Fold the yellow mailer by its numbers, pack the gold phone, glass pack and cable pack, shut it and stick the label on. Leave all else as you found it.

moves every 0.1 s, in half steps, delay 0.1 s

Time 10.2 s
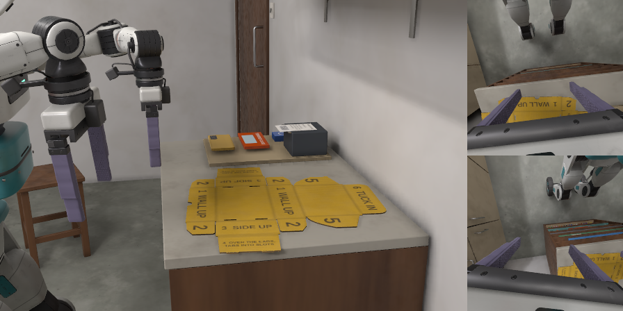C518 R444585454507599515518484597128e380538403 L452597550500600500482500598128e418532617

R585536524522556500500e549562507
R590540533521558502500e557558514 Le500498500
R597542542520558504500e564548522
R601540550517556505500e575544533
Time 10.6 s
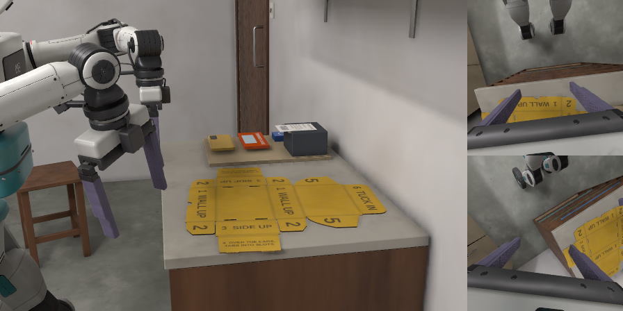C518 R464594461514595527557470577128e393551407 L452597550500600500482500598128e418532617

R603538559513556505500e582534542
R601532565509554504500e584518549
R600524567504550502500e582502553
R597516563498546499500e577488555
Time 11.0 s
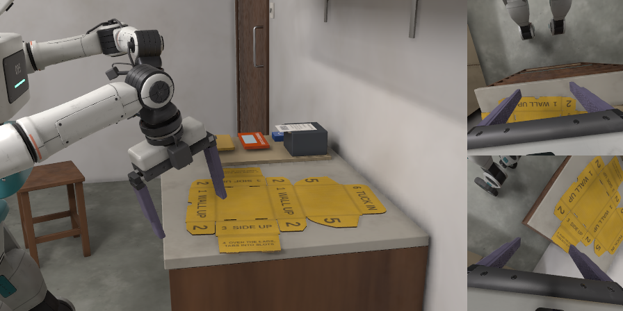C518 R489601477521594526585470543128e411556418 L452597550500600500482500598128e418532617

R592504559495544496500e573480560
R587492553495542491500e563470558
R579484545493538486500e552466553
R572478536492532484500e544462550
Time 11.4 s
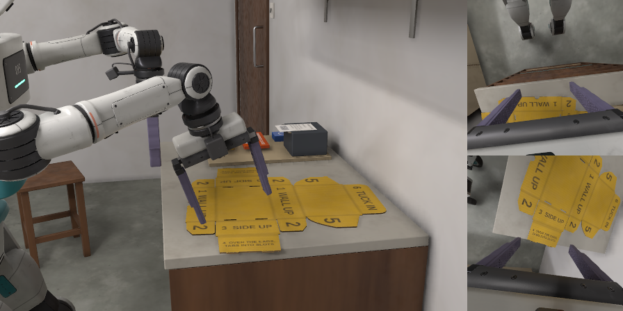C518 R505600487531594515592467520128e426550431 L452597550500600500482500598128e418532617

R563474526492526484500e534468544
R551472519493522486500e526470537
R538476513496516488500e517472528
R525484508497512490500e510482517
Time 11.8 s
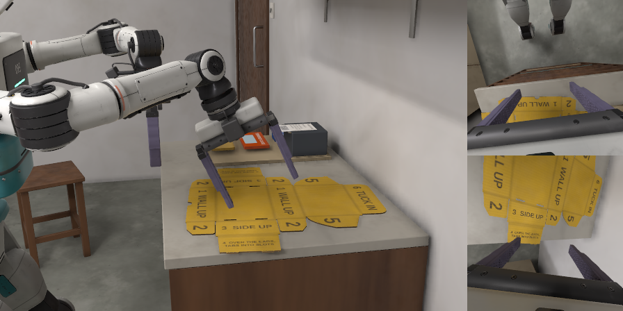C518 R516595491542591504591458506128e432543440 L452597550500600500482500598128e418532617

R512492503
hold
hold
R500500500
hold
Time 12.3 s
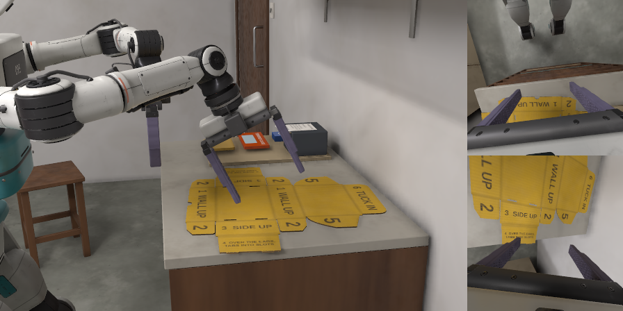C518 R518594492544590502590456504128e433542441 L452597550500600500482500598128e418532617

R502502501500500500460 L509502506499494497460
R506510500500500500460 L532504522494482493460
R511516500500500500460 L551506534491472490460
R513518501 L560508539490466487500
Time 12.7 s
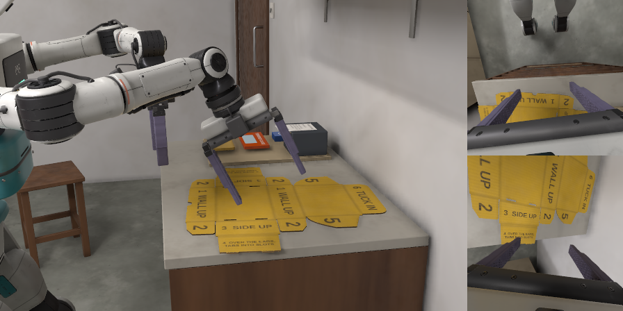C518 R520596492544590502590456504114e433543441 L460598555506600496468506594101e417533621

R511516500498500499460 L560508539490466487460
R511516500498500499460 L560508539490468487460
R513516501500500500460 L558508539490468487460
R513516499500500500460 L558508539492466488460
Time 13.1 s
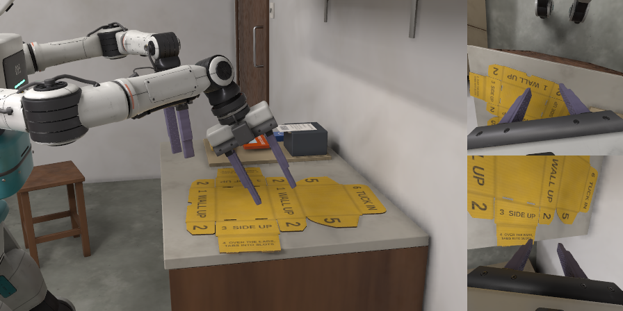C518 R522599492544590501590456504046e434544443 L471599563515598491449515584052e415535628

R511516500500500500460 L558508539492466488460
R511516500501500498474 L558506539490466487466
R511516500 L558506539490468487500
R511516500 L560508539490468487500
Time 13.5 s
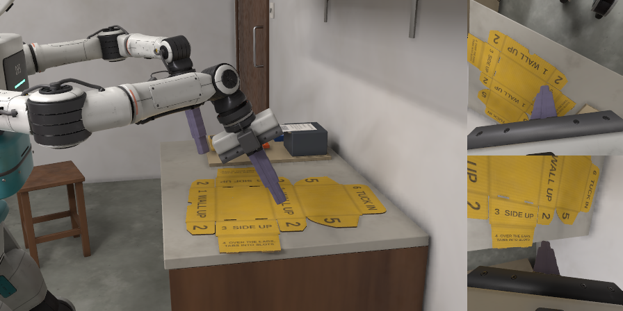C518 R524603492544590502590456504000e435546445 L484601571526596490431526567000e414537632

R511518500 L558508539490466487500
R509518499 L558508539490466487500
R508518501 L558506537493468486500
R508518501 L558508539493466486500
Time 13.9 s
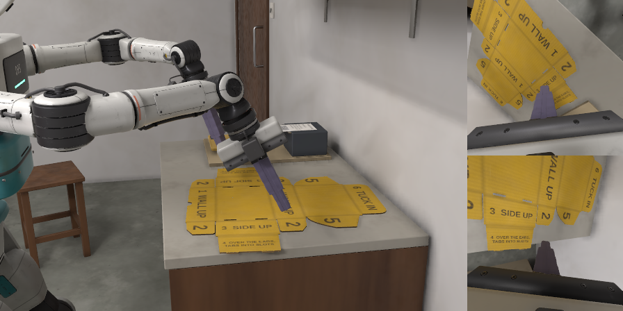C518 R526607492544590502590456504000e436548447 L497602580538592491419537546000e413540633

R506518500 L558508537490466487500
R507520499 L560506539490468487500
R506520500 L558506537490468487500
R504520502 L557508536490466487500
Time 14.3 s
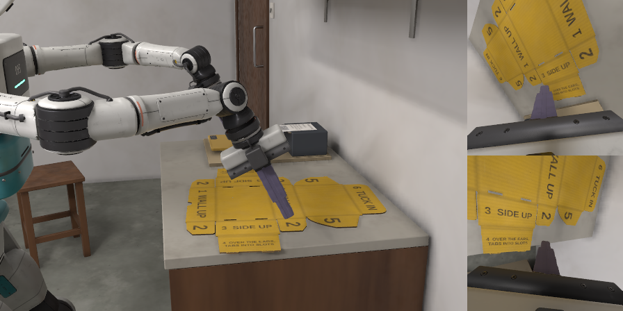C518 R528611492544590502590456504000e436549448 L509604588547588495414547521000e414543632

R504518500 L555510535490466487500
R504520500 L551514534493468486500
R504520500 L545530527494474489500
R504520500 L540556518496486494500
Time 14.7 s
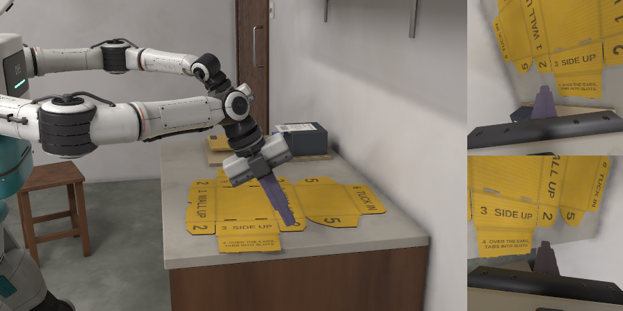C518 R529615492544590502590456504000e437551449 L521608595555583502417555498000e416547627

R504516500 L530566510
L516540504
L504510502
hold
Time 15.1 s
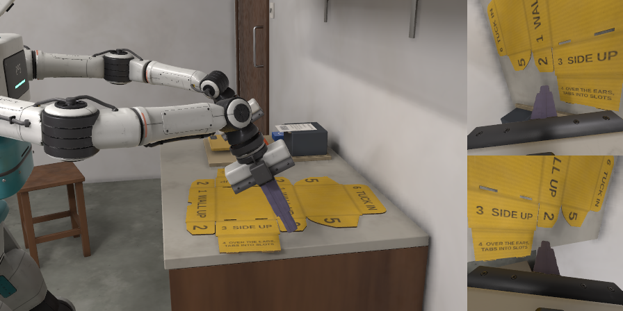C518 R529617492544590502590456504000e437552450 L525617597556583502417556496000e418552623

hold
R497520501 L497520501
R497536501 L497534501
R497534501 L497532501
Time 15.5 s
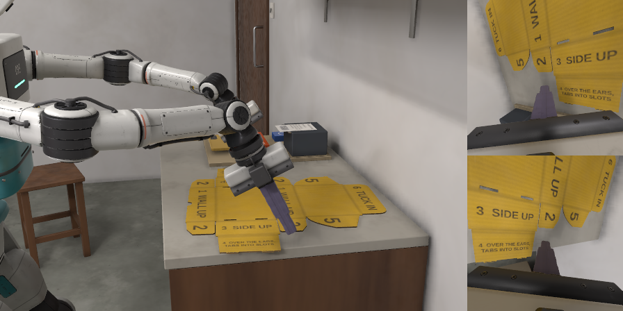C518 R529622492544590502590456504000e437554450 L524622597556583502417556496000e417554623

R499518502 L501520498
R499512502 L500512500
R500508500 L500508500
R500510500
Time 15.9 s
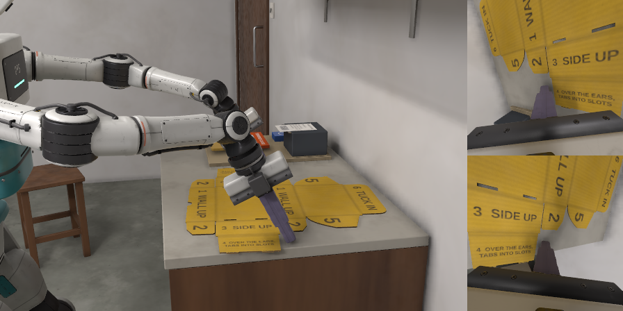C518 R529623492545589502589455504000e437555450 L524623597556583502417556496000e417555622

hold
hold
R492506499 L494506500
R483502500 L483502500
R471502497499498502500 L467502497
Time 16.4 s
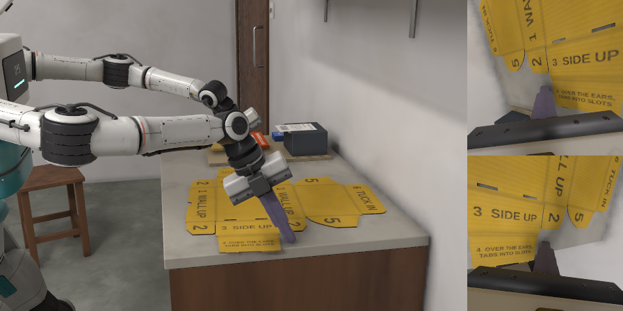C518 R528623492545589502589455504000e436555448 L523623597556583502418556497000e417555624

R464502494501496498500 L455502495499498502500
R458502492500496496500 L443502492500496500500
R454502492500496494500 L435502491500494500500
R451502493500494494500 L430502491499494502500e478484543
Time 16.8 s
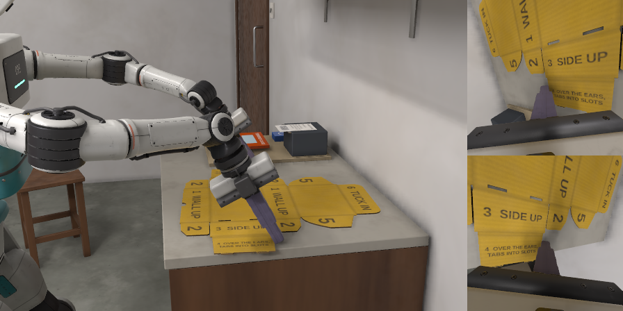C518 R519623491548588503587452506000e431555439 L511623595557582504418557494000e412553635

R450502490500494494500 L430504491499494502500
R450502490500494494500 L430504491502494501500
R449504492500494494500 L428504490502494501500
R449504492500496494500 L428504490
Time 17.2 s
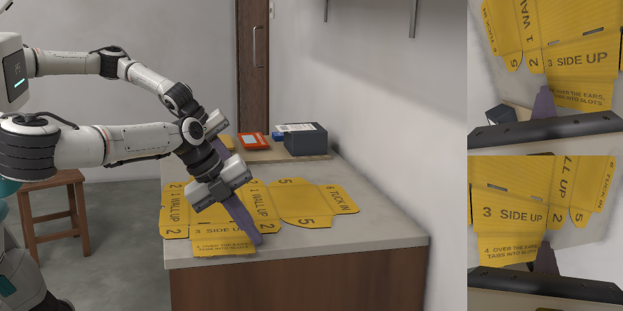C518 R510623489553585506584447510000e423555429 L498623594558581507419558491000e408551642

R452504491500496496500 L433506490498496504500
R460504492502496496500 L445506493499496502500
R473500498501496498500 L460500492501496503520
R498480516501500503500 L484470487
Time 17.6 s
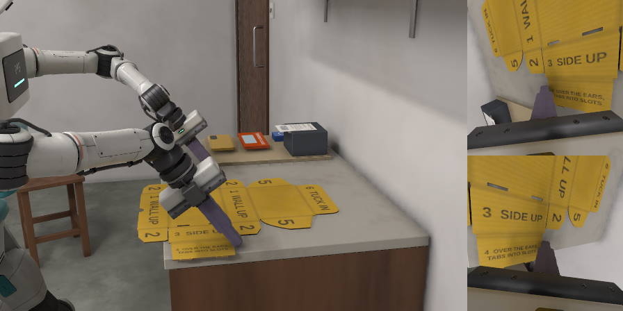C518 R500623488557582508581442511000e417555422 L485622592558581508420559488000e404551647

R519458534505504504500 L500434478
R519460534513512510500 L487422469
R509482525519520516500e514496512 L461436458499500502540e508462490
R504494521523524518500e517494518 L447452446496502500540e504470491
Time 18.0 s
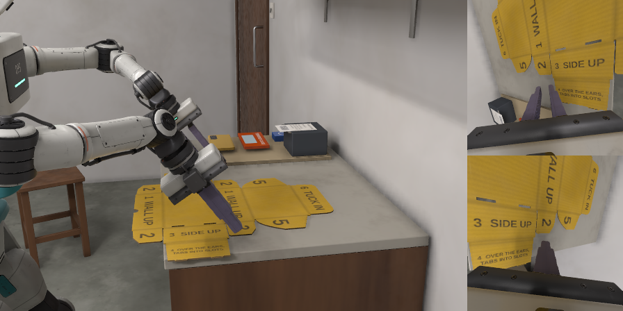C518 R502616494552585511585448500000e422553427 L480608585557582508419558488041e406544645

R504496523523524518500 L442466440494506500540
R503498525524524516500 L442480435486512497540
R503498525524524516500 L443490429478516495540
R502500527523524518500 L443496427474518496529
